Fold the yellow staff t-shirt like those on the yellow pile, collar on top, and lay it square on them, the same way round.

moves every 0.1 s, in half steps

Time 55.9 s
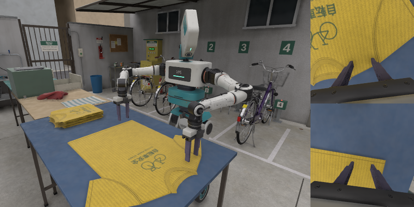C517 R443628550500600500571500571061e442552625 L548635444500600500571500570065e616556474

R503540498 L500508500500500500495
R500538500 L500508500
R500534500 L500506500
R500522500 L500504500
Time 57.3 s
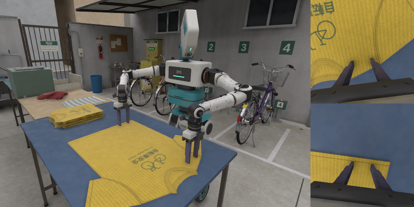C517 R444637550500600500571500570061e443557625 L548637444500600500571500570060e616557474

R500504500 L500504500
R500504500
R500504500 L500504500
hold
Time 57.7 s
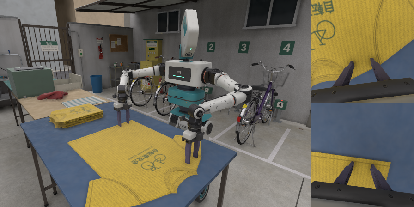C517 R444638550500600500571500570061e443557624 L548638444500600500571500570060e616557474

R500502500 L500504500
R500504500 L500504500
R500504500 L500506500
R500504500
hold
R500506500500500500494 L500508500500500500495
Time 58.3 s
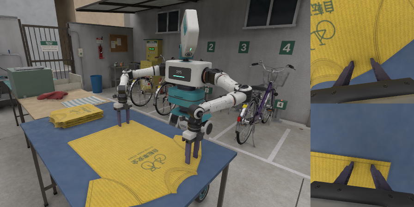C517 R444638550500600500571500570061e443557624 L548638444499600500571501570060e616557474

hold
hold
hold
L500506500
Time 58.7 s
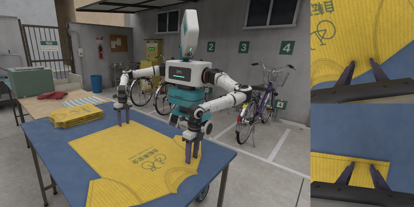C517 R444638550500600499571500570056e443557624 L548638444499600500571501570055e616557474

hold
R500506500501500502495 L500506500500500500495
hold
hold
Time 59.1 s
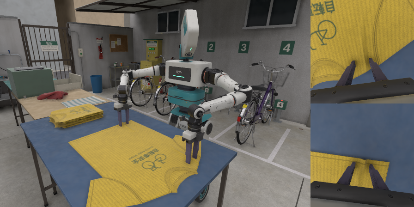C517 R444638550500600500571500570050e443557624 L548638444499600500571501570050e616557474

hold
R500506500500500500495 L502506499500500500495
hold
hold
hold
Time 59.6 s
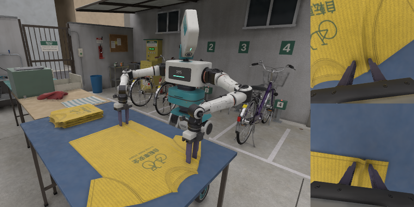C517 R444638550500600500571501570045e443557624 L548638444499600500571501570045e616557474

R500506500500500500494 L500506500502500499494
hold
hold
hold
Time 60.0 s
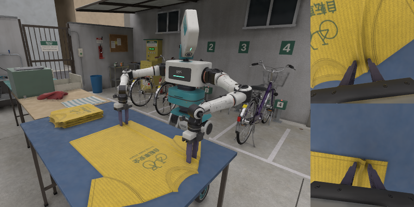C517 R444638550499600500571501570039e443557624 L548638444499600500571500570039e616557474

R500506500500500500495 L503506501500500500495
L503508501
hold
hold
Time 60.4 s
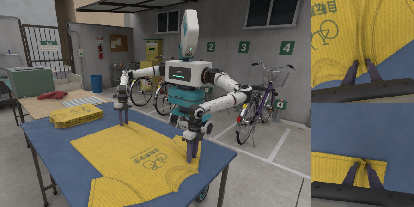C517 R444638550499600500571501570035e443557624 L548638444499600500571501570034e616557474

R501508502502500499495 L502508499499500498495
hold
hold
hold
R500506500500500500495 L500508500502500499495
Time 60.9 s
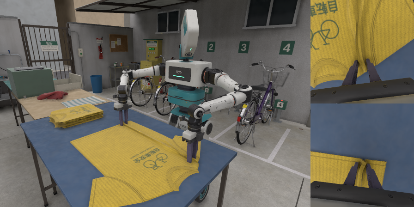C517 R444638550500600500571500570030e443557624 L548638444499600499571501570030e616557474

hold
hold
hold
R500508500500500500495 L503508501500500500494
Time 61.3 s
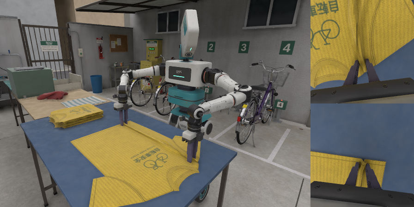C517 R444638550500600500571500570020e443557624 L548638444499600500571501570019e616557474

hold
R499506503 L503510501
hold
R500508500502500499494 L503510501502500499495
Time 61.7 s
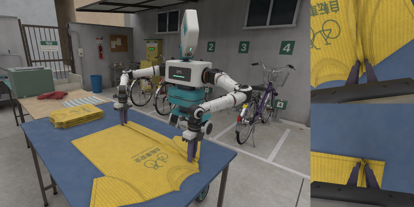C517 R444638550500600499571501570015e443557624 L548638444499600500571501570015e616557474

L503508501
hold
L502510499
R501506502500500500495 L502510499499500498495
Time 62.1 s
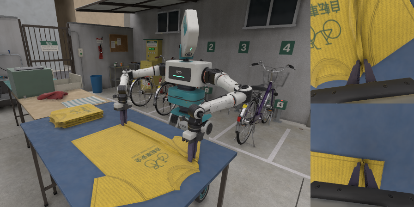C517 R444638550500600500571500570011e443557624 L548638444499600500571501570010e616557474

hold
R498508501
L503508501
R500508500500500500495 L503508501502500499495
R500508500500500500495 L503508501502500499495
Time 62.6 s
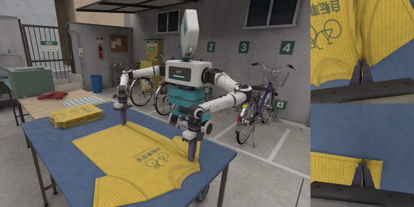C517 R444638550500600499571501570005e443557624 L548638444499600500571501570005e616557474

hold
hold
hold
L502510499500500500490
hold
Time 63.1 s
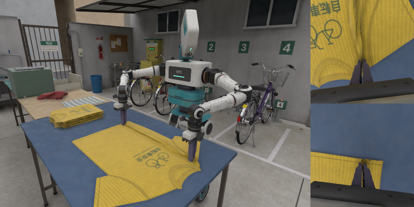C517 R444638550500600499571501570005e443557624 L548638444499600500571501570004e616557474

L503508501
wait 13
L502506499
hold
L500508500
hold
hold
hold
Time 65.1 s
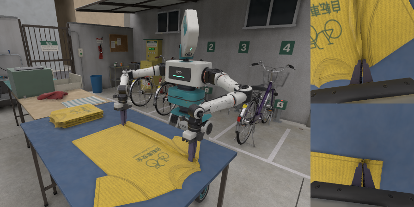C517 R444638550500600499571501570005e443557624 L548638444499600500571501570004e616557474

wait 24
R501508502502500499490
hold
hold
hold
hold
hold
hold
R499500503 L502498499
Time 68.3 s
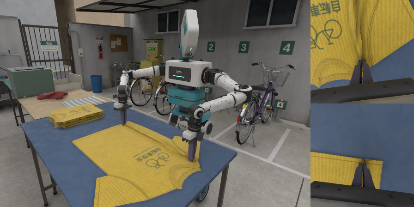C517 R444638550500600499571501570004e443557624 L548638444499600500571501570004e616557474

R499490506503502501500 L503490498501500497500
R498478504501502502500 L503480498
R498470501498500501500 L500470500498500501500
R498466501497500502500 L499464498
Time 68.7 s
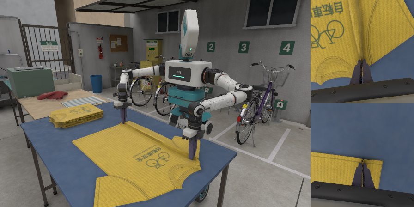C517 R443634551499600500572501570004e443555625 L548634444499600499572501570004e617556474

R499462498 L499462498497498502500
R499458498498500504500 L499460498497498502500
R499454498498500504500 L499456498498500504500
R498452501496500505500 L499452498496500505500
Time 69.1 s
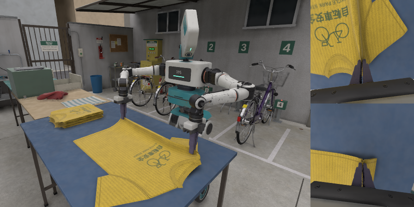C517 R443625550497600497572504570004e442552627 L548625444497600497571504570004e619553474

R498450501494500506500 L499450498494500506500
R499446498493500507500 L500444500493500507500
R499442498493500507500 L502442499491500508500
R501440502491500508500 L500440500489500509500
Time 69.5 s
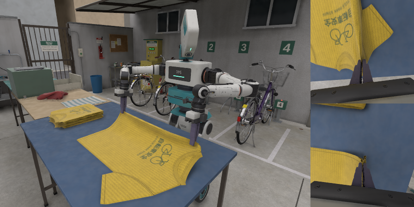C517 R443613550491599492571512569004e442547631 L548613443491599492571512570004e624550475

R501438502489500512500 L500440500488500511500e529480507
R501436502487500513500 L501436502487500513500e531480510
R503434501487500513500 L503434501487500513500e532482512
R501432502487500513500 L503432501487500513500
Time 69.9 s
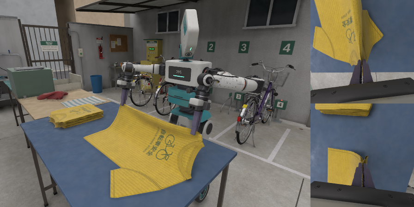C517 R443599551482597483569525568004e442542636 L548598444482597482569525568004e631546477

R501432502487500513500 L501432502487500513500
R502430503487500513500 L502430503487500513500
R502428503487500513500 L502428503487500513500
R504426502487500513500e506468516 L504428502487500513500
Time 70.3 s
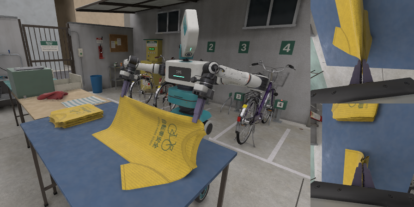C517 R444583551472592473566539564004e442537640 L549583444472592473566539565004e637543480

R505428504489500512500 L504428502488500511500
R506428506489500512500 L505428504488500511500
R504428507489500512500 L504428507487500513500
R504428507489500512500 L506428506487500513500
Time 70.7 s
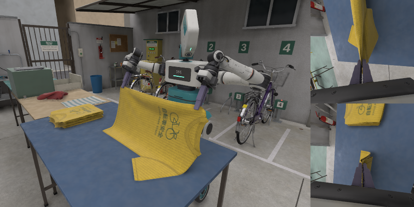C517 R445569552465587466562549561004e444531643 L549569445465587465562549561004e641541482

R506428506489500512500 L506428506489500512500
R506430506489500512500 L506428506488500511500
R506430506489500512500 L506430506488500511500
R506430506489500512500 L506430506491500511500
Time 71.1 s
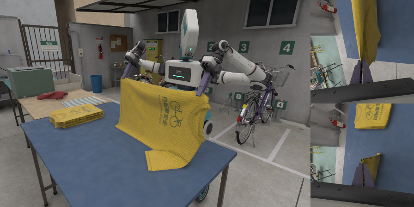C517 R446551554456580458557561556004e445526644 L551551447457579457557561555004e642540483

R506432506488500511500 L506432506491500511500e503482505
R506434506489500509500 L505434504489500509500
R504436507491500511500e511472505 L506436506489500509500
R506438506492502510500 L506440506489500509500
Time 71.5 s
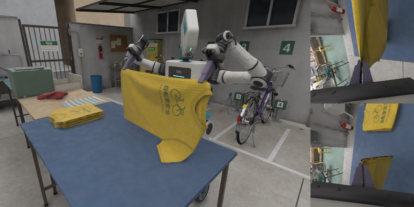C517 R448536555450572452551569551004e447521646 L552536448451573452552569551004e642536483

R506440506491502508500 L505440504489500509500
R506444506491500508500 L503442505491500508500
R503446505491500508500 L503444505493500507500
R503450505493500507500 L505450504493500507500
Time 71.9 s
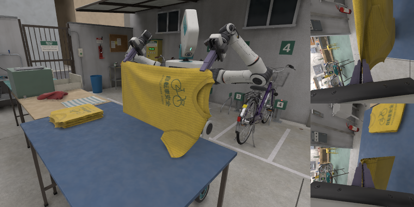C517 R449524556446566448547575546004e449516646 L553523449447566448547575546004e641534483

R505452504493500507500 L505452504493500507500
R505456504496500508500 L505456504493498507500
R503458505494500506500 L505460504494498506500
R503464505494500506500 L503464505493500504500
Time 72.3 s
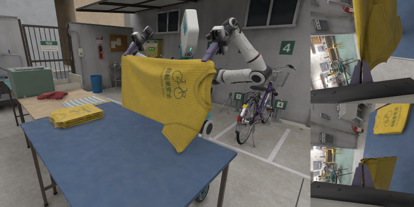C517 R450514557443561445544579543004e450513645 L555514450444561444543579543004e639531483

R503468505496500505500e512480511 L502468503495500503500
R504474502496500505500e514478514 L504472502495500503500
R502478503e511484512 L504478502
R501488502 L501488502
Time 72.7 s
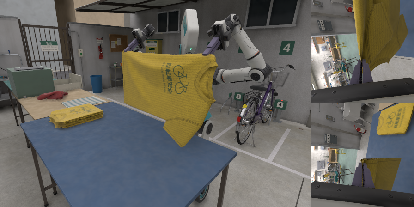C517 R451508558441558443541582541004e453509647 L555508451442558443542581541004e638529482

L500496500499500503500
hold
hold
hold
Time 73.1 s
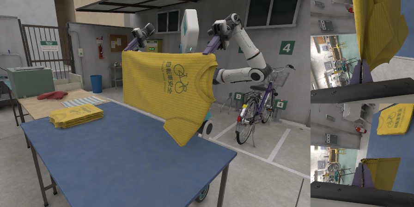C517 R451508558441558443541582541004e453509647 L555507451442558443541582541004e638529482

hold
hold
hold
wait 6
L499502498
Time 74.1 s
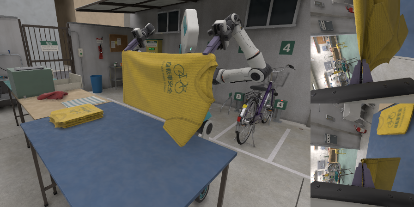C517 R451508558441558443541582541004e453509647 L555507451442558443541582541004e638529482

R497508499498500501500 L499510498
R496518498 L498520497
R494524494497500499500 L497526495
R491526494 L496528493
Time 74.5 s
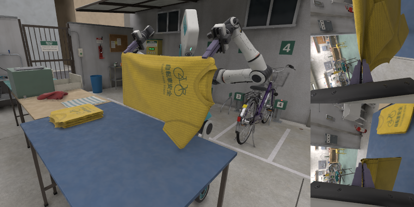C517 R450512557442557442541582540004e452511648 L555512450442557443541582540004e640532483

R488528489500500500500 L489528491499500498500
R486528486 L486528486501500497500
R481530482502500499500 L481530482
R477530480 L478532478502500499500
